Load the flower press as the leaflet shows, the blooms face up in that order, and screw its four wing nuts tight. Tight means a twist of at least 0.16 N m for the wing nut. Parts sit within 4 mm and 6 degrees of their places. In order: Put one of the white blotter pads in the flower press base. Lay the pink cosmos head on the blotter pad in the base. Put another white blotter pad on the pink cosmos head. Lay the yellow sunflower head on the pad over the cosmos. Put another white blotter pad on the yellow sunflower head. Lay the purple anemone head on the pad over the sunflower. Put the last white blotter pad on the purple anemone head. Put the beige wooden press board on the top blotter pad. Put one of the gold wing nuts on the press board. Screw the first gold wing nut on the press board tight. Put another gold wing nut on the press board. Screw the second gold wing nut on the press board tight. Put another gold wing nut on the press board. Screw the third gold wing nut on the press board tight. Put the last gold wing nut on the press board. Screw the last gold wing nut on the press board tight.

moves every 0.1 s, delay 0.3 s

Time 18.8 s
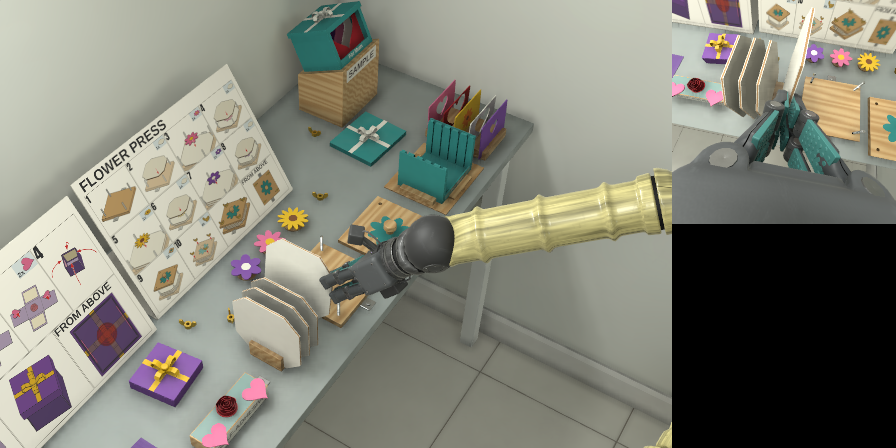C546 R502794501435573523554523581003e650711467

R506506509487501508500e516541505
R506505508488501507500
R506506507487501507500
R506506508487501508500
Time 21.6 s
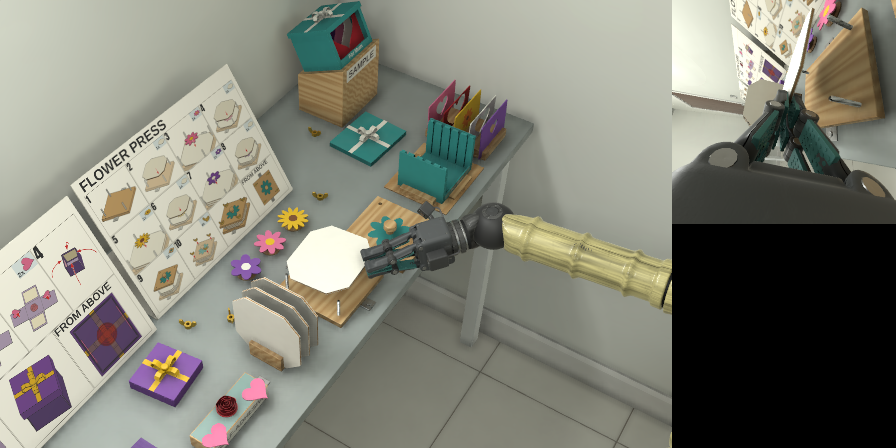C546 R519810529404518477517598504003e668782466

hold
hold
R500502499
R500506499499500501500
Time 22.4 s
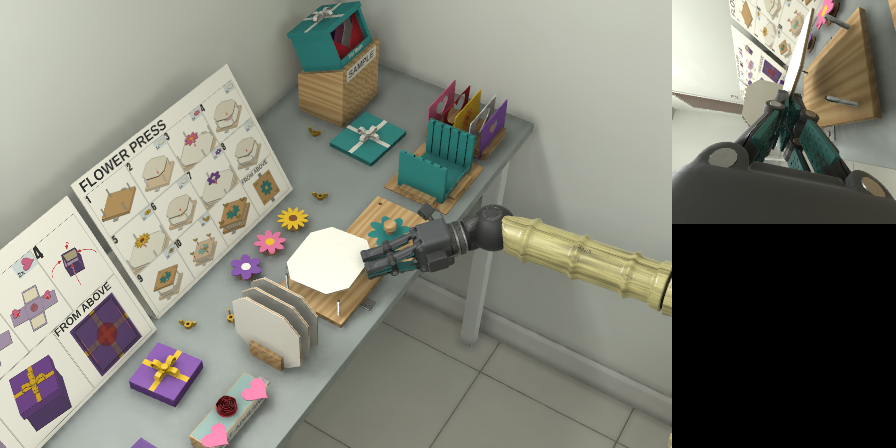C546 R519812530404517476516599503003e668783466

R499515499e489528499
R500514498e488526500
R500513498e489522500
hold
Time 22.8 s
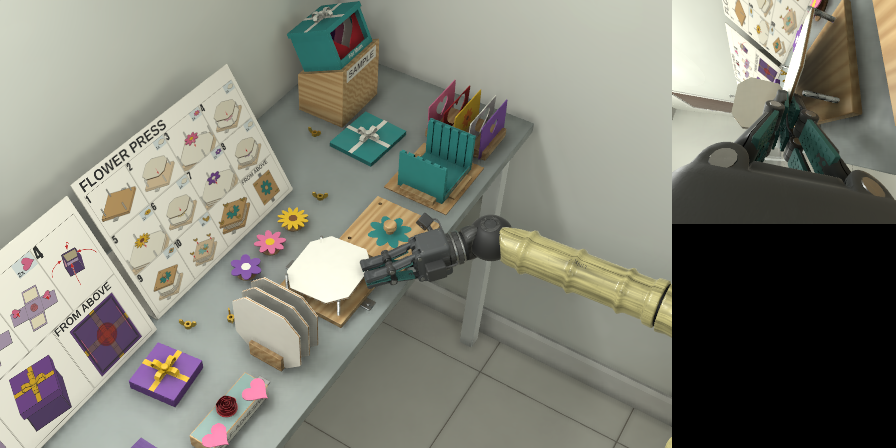C546 R519819530404516477516599503003e666793464

R500502499
hold
hold
hold
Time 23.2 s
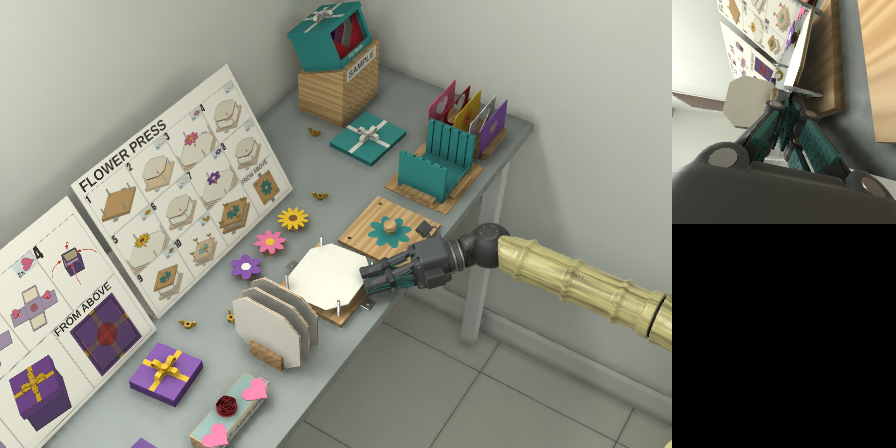C546 R519823530404516476516599503003e665800463

hold
hold
hold
R500500498500500500518
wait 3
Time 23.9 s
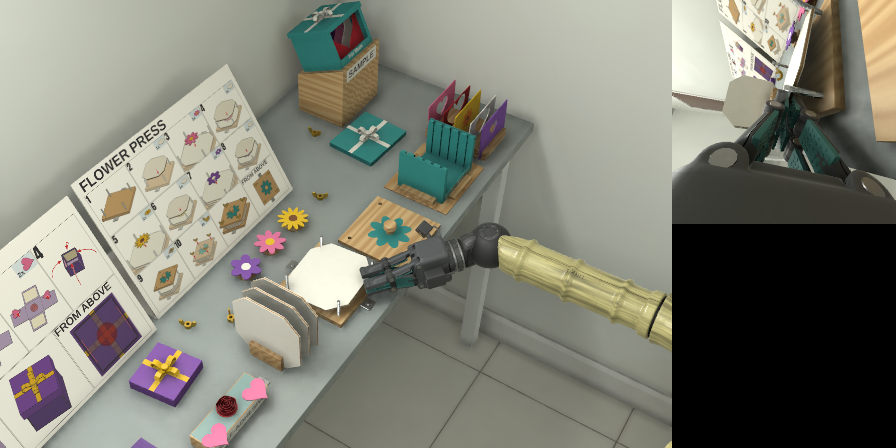C546 R519823530404516477516599503003e665800463

R503500500
R510500502e495517497
R517499503e496526492
R520498503e497526491
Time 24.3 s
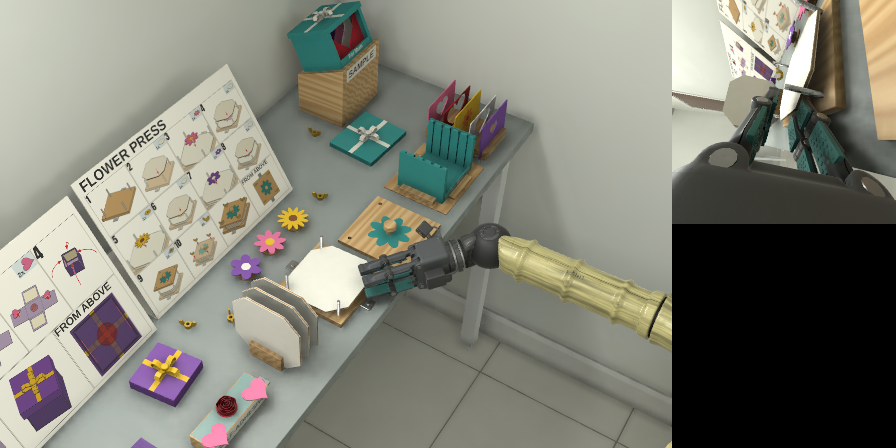C546 R519823529404516477516599503024e666800463

R516488502e495524493
R510473501e492519497
R505467500e492508502
R503474499e494499505
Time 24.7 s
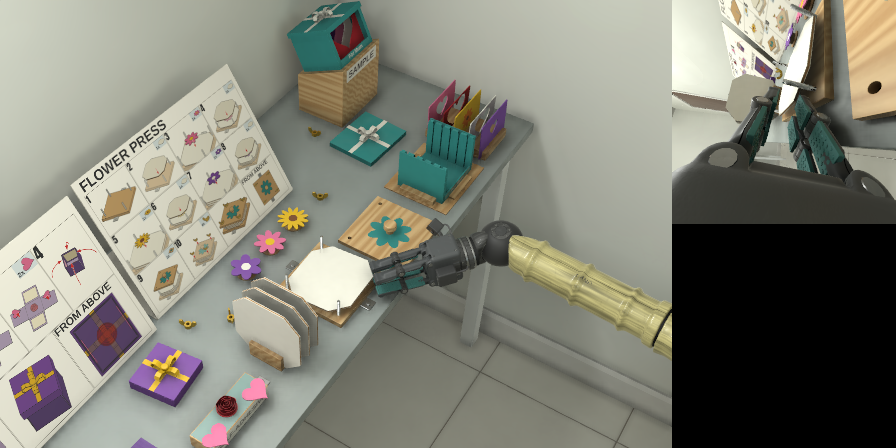C546 R526822531404516477516599503024e668809457

R501484499
R500493499
hold
hold
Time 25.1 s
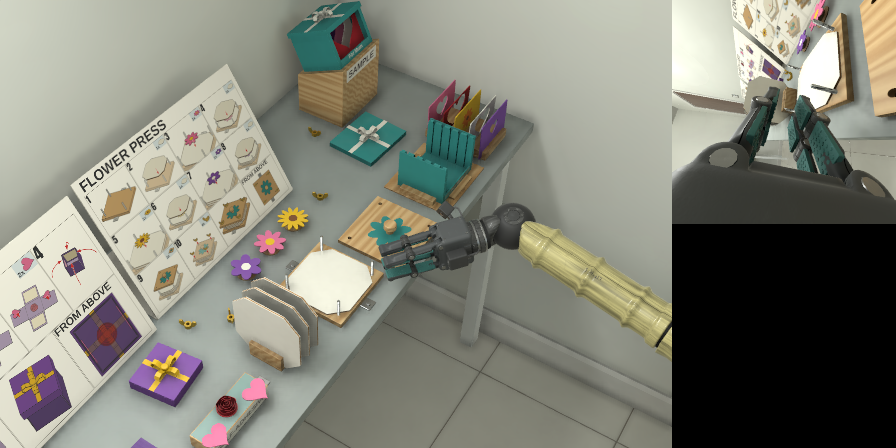C546 R528811532404517477516599503024e668809457

hold
hold
hold
R500501500
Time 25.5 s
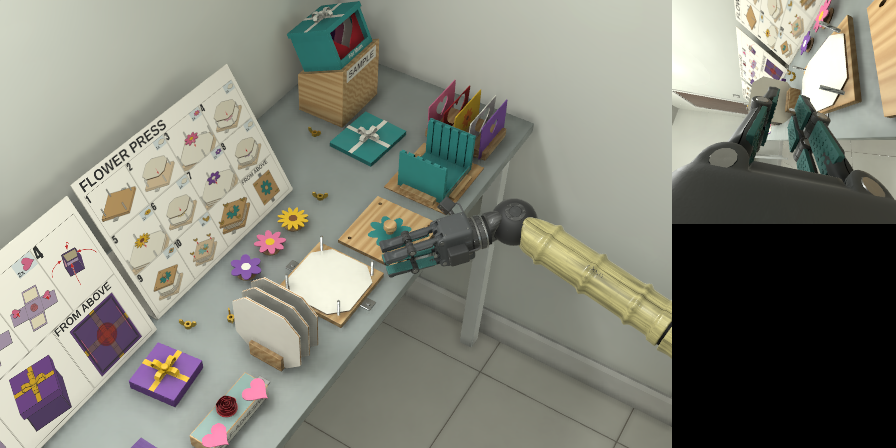C546 R528809532404517477516599503024e668808457

hold
hold
hold
R491495502506497500540
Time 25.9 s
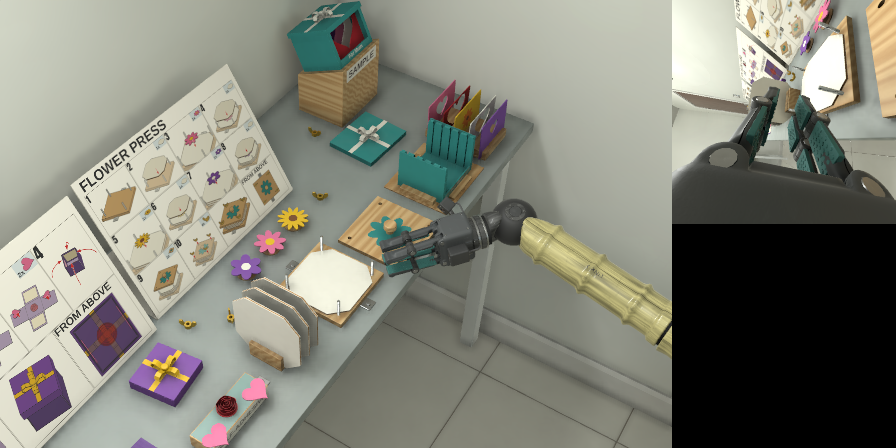C546 R528809532404516477516599503024e668809457

R482488506513494499540
R473484510520491498540
R469483512524489498526
R465485513526489497500
R464490514526489497500
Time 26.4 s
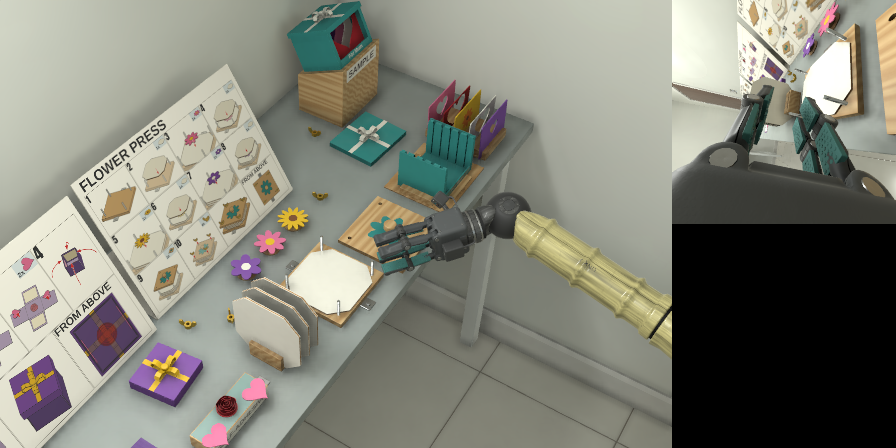C546 R525807533405519474516598513050e664807461

R463495514526489497500e457472530
R463499513526489498500e458470527
R462502513526489498500
R462504513526489497500
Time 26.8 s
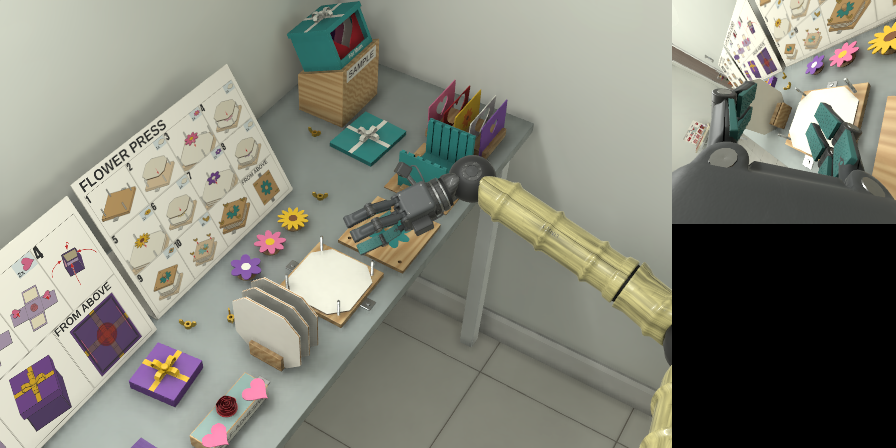C546 R510802540411533468513586550076e648798474

R462506512527489497500
R463507511527489498500
R463509511526489498500
R464511510526490497500
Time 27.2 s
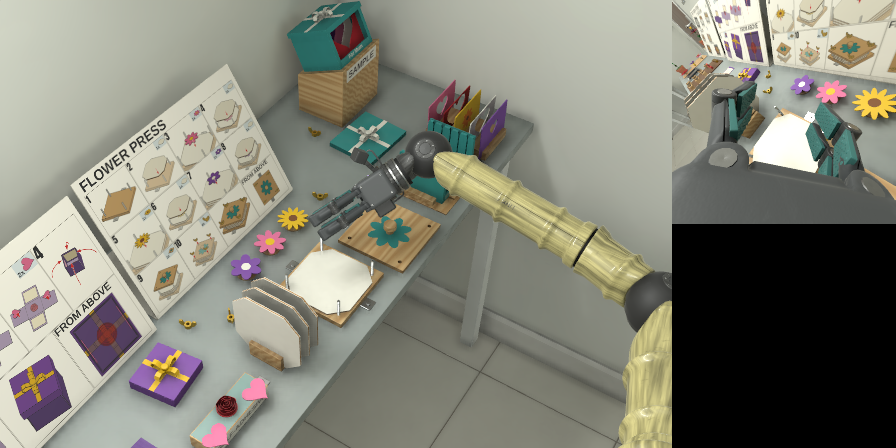C546 R494803548418547468504560580076e632786483

R468512508524490497500
R473511505521491498500
R480508502516494498500
R488507498511496498500
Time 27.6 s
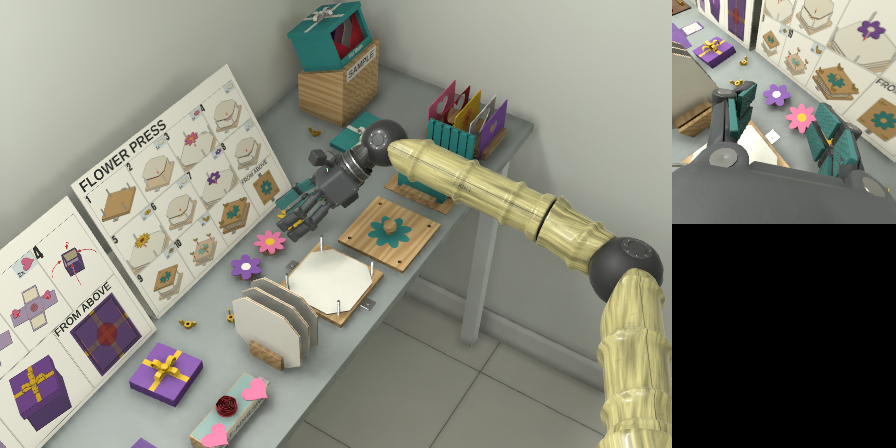C546 R478808555424560476489525596076e617773489

R497507497
R503507496504499498500
R506507497503499497500
hold
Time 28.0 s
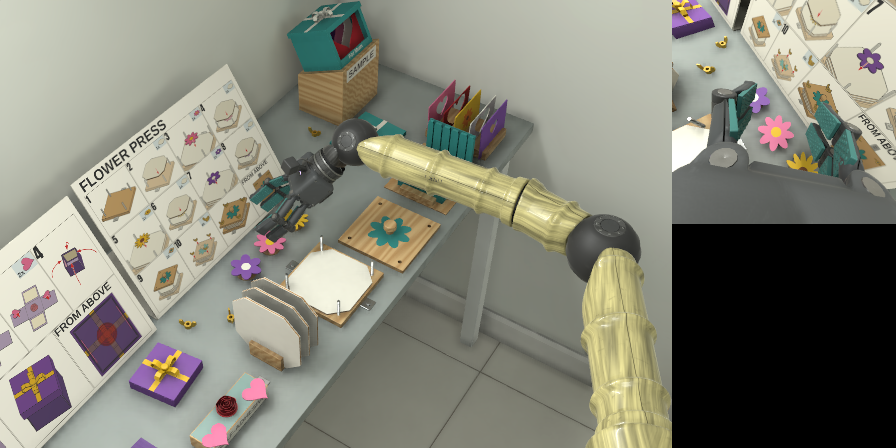C546 R467810558426565483480503598076e607764491

R506508497
R507510497
R509517498505499495500
R511525500506499494500
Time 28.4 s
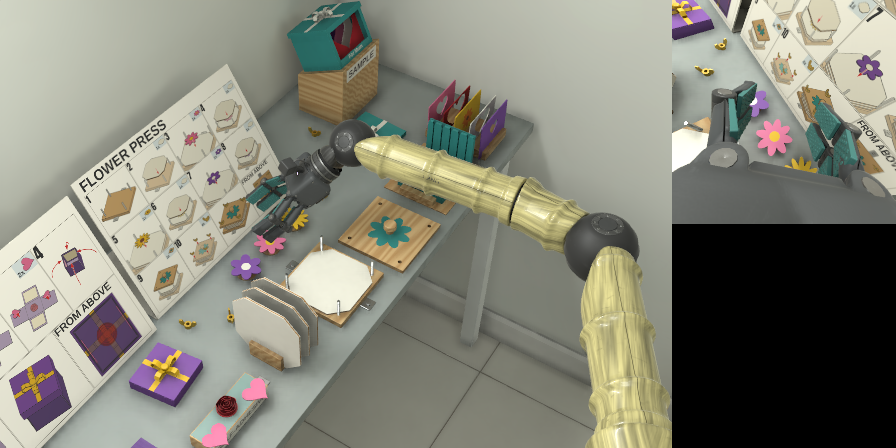C546 R466810558426565482479503598076e607764491

R511529500506498494500
R510529499506498494500
R509526499
R509522499
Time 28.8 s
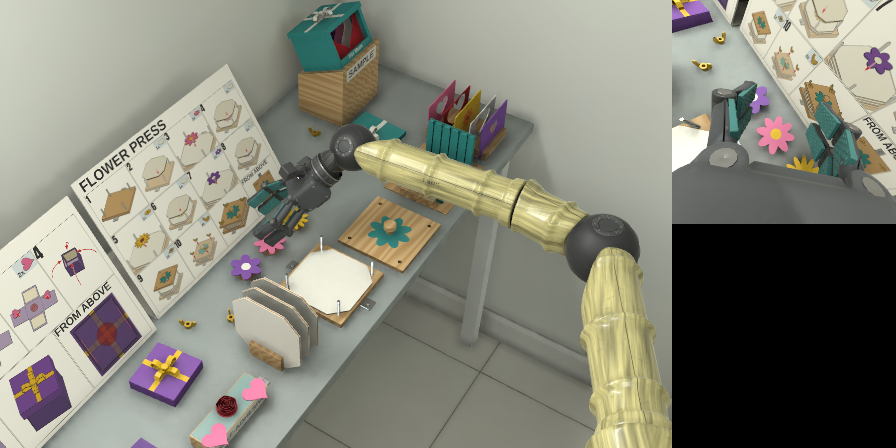C546 R467814558427566483479502598076e607764491

R509516499
R509511498
hold
hold
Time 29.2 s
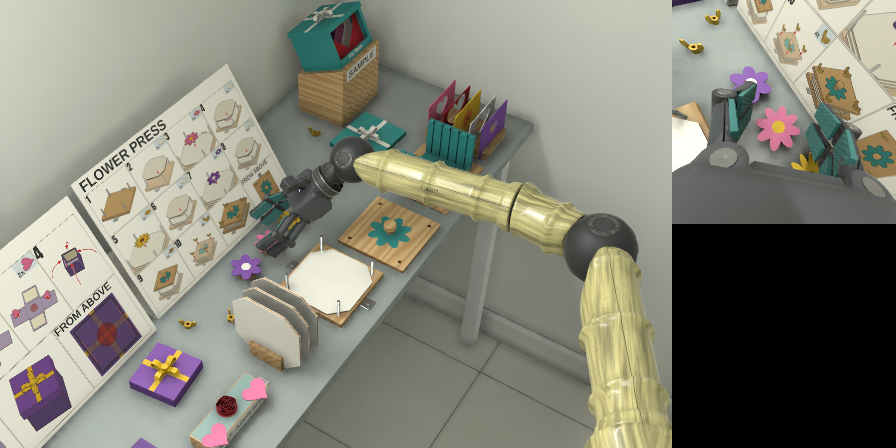C546 R468822558427567484479501598076e607764491

R510509499505498495479
hold
hold
hold
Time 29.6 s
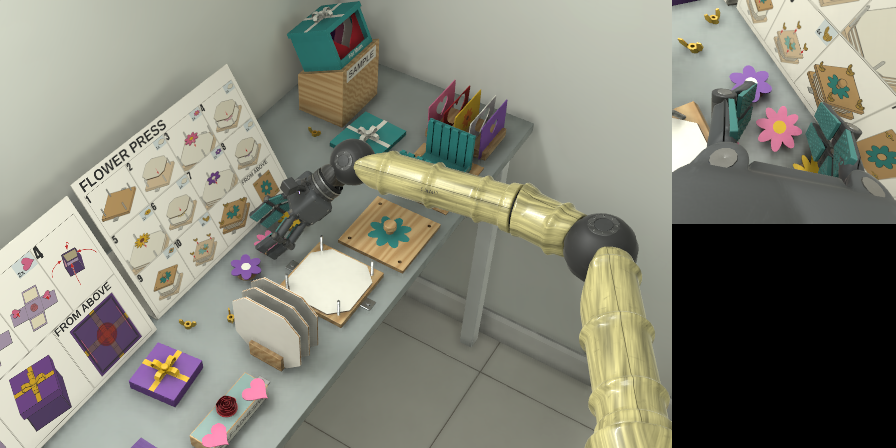C546 R467822558427566483479502598076e607764491

R510508499
R510498499
R511487497506498494496
R517480490
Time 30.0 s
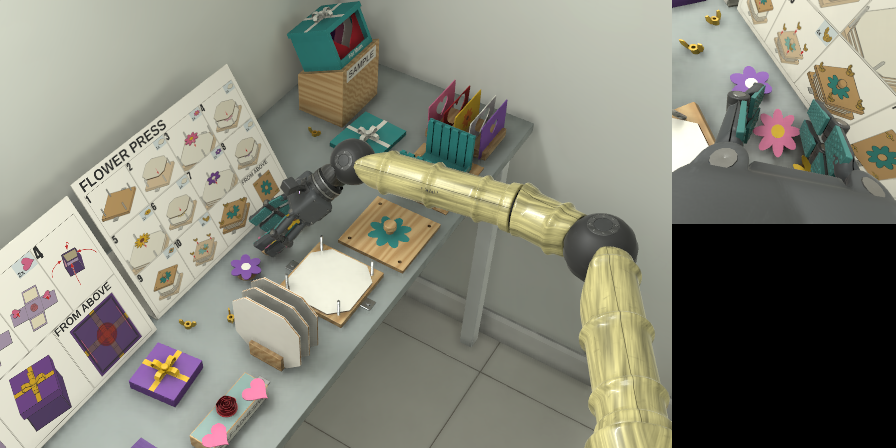C546 R467822558427566483479502598058e607764491

R524480483
R534492476
R539504470504499496500
R539508465e532530489
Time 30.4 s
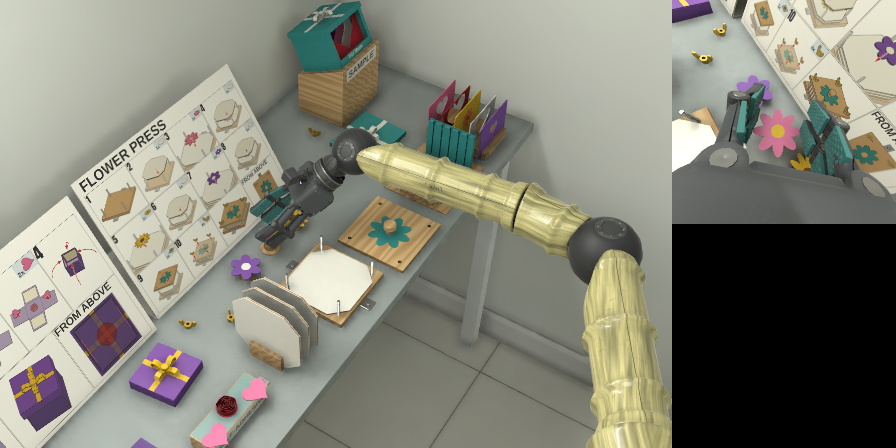C546 R469813557428567484479501598058e610767491

R536506462498498499500
R533508465
R529511470
R519518480
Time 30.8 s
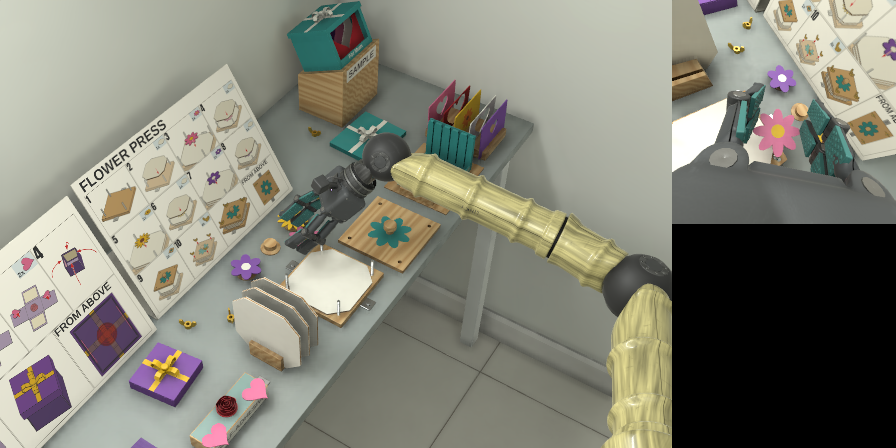C546 R486810547429570489480495598058e627783485

R509524490
R502523496
R501519499
R501511500
